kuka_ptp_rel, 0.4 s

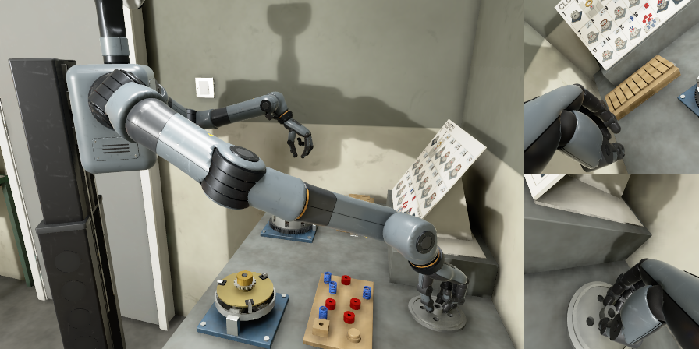R joints 45 52 -59 54 73 -31 7, 701 -433 23, 0 0 -100, 100 7 0, 15, tips 17 32 123, 25 63 124, 6 64 124, -13 40 65. L joints 29 53 -23 104 59 -68 4, 625 255 204, 0 1 -100, -86 51 0, 13, tips 17 -32 124, 25 -62 124, 6 -61 124, -13 -40 66. Torso joints 715. Base. Camera 193 -963 524, 22 93 -30, 97 -23 -1

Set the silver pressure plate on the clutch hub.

R: PTP_REL {A1 -0.10, A2 0.86, A3 0.13, A4 1.33, A5 -0.49, A6 -0.40, A7 0.87}
R: GRIP(0.0)
R: SET_thumb({thumb_x -0.8, thumb_y -6.0, thumb_z 3.2})
R: SET_index({index_x 0.0, index_y 1.1, index_z 0.9})
R: SET_middle({middle_x 0.0, middle_y 1.7, middle_z 0.6})
R: SET_ring({ring_x -0.1, ring_y 0.1, ring_z -4.0})
L: PTP_REL {A1 -0.10, A2 0.07, A3 0.07, A4 0.15, A5 0.00, A6 0.00, A7 0.05}
L: GRIP(12.9)
